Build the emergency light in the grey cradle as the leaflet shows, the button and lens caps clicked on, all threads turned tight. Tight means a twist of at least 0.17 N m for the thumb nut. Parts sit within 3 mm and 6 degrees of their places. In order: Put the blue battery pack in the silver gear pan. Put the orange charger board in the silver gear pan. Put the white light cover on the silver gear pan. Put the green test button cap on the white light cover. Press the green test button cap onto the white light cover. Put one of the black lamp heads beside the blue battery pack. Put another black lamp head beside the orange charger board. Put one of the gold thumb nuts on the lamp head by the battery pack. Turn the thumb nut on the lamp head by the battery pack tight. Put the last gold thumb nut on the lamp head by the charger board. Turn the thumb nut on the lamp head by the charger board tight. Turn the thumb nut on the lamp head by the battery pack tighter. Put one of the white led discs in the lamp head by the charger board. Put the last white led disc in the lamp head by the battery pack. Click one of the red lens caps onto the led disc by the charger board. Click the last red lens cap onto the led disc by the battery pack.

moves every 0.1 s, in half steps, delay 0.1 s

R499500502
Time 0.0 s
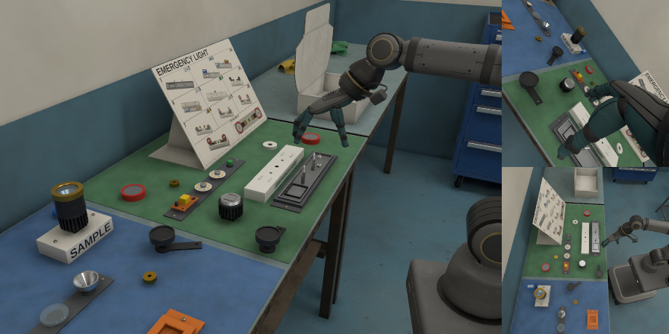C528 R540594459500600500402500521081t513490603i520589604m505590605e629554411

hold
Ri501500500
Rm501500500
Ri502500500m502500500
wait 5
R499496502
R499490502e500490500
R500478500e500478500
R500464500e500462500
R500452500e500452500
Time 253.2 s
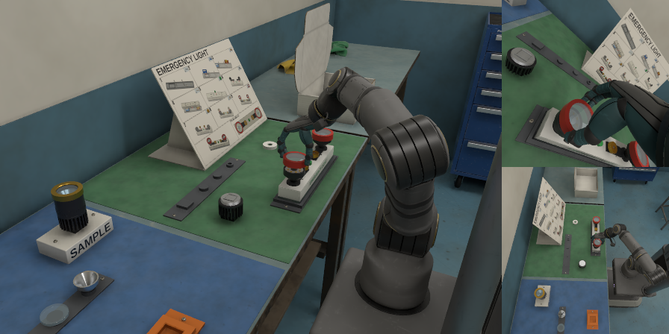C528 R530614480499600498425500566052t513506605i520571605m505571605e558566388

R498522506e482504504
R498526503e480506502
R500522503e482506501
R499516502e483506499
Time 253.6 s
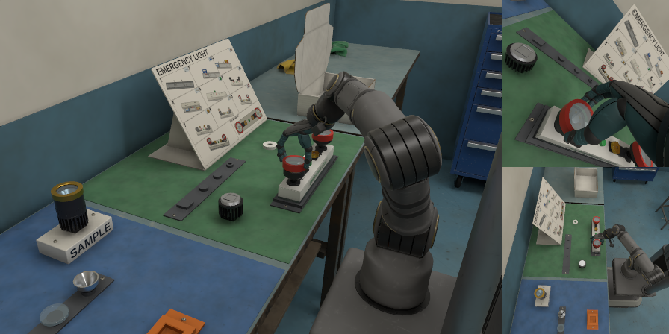C528 R530618481500600498425501566052t513506605i520571605m505571605e556567389

R500510503
hold
hold
hold
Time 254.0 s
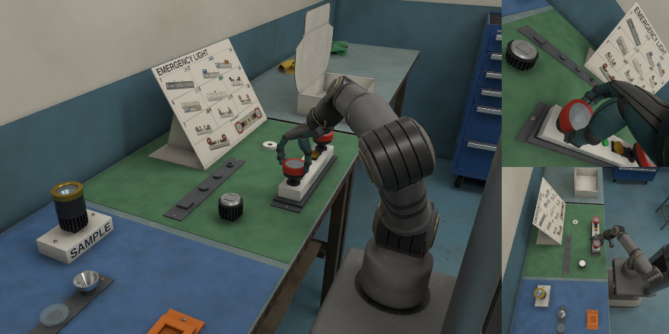C528 R530619481500600498425501566052t513506605i521571605m505571605e554567389

hold
R499502502t502525496i498486499m500488498
R499504502t503539490i497479497m500481496e487508500
R499512502t504545486i497476496m500478494e482510501
R499518502t504546484i498475495m500477493e479510501
R499524502i498475495
R499530502t504546484
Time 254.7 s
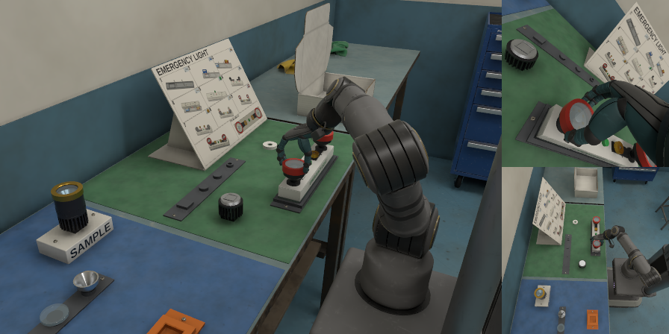C528 R530620481500600499425500566051t514507605i521570605m505570605e551568389

hold
R500526500
R500526500497500498500
hold
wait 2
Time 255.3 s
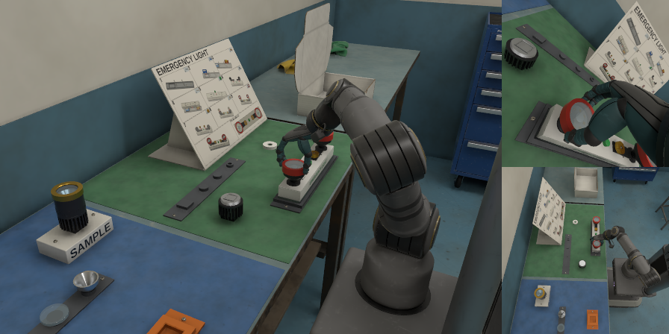C528 R529621481500600499425500566051t514506604i521569605m505570604e550569389

R500514500
R500506500t502537491i498482498m499483497
R502502501t500513499i499494499m500494499
Rt500499500i500501500m501500500
R502502501t500499500i500501500m501501500
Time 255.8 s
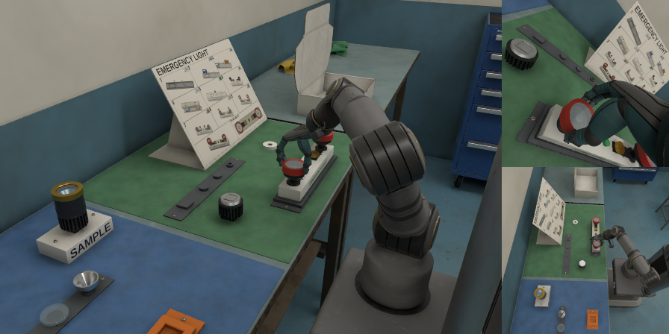C528 R529620481500600499425501566051t513506604i521570605m505570604e550569389

Rt500498500i500501500m500501500
Rt500498500i500502500m500501500
Rt500495499i500505500m500505500
Rt500493500i499510500m500511501
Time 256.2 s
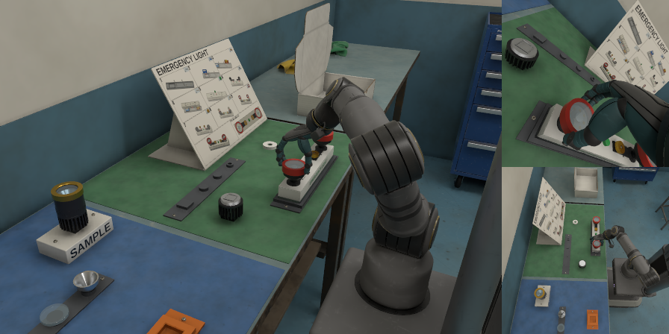C528 R530620481500600498425502566058t514503604i522573605m505573604e550569389

Rt499495500i499508500m500511501
Rt499499500i499502500m500504500
Rm500498500
Rt500502500m500496500
